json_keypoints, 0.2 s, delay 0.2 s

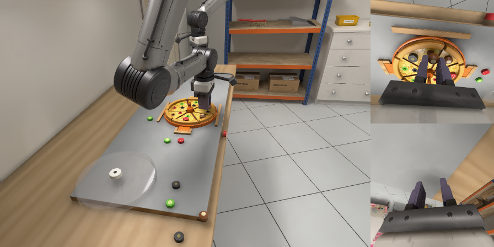R 208 -342 127, 0 0 -100, 64 -77 0, 35. L 100 30 67, 0 0 -100, 5 100 0, 21. Base. Camera -70 800 495, 26 -80 -54, -96 -27 -6
{"right": {"points": [208.7, -342.1, 247.2, 190.4, -321.1, 127.2, 225.9, -363.3, 127.1]}, "left": {"points": [100.3, 29.6, 187.0, 101.4, 50.3, 67.1, 99.6, 9.6, 66.9]}, "base": [0.0, 0.0, 0.000]}

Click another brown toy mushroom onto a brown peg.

{"right": {"points": [208.3, -341.2, 246.4, 190.0, -320.0, 126.5, 225.4, -362.2, 126.3]}, "left": {"points": [101.7, 25.0, 184.2, 102.8, 41.2, 64.2, 101.2, 8.8, 64.2]}, "base": [0.0, 0.1, 0.000]}
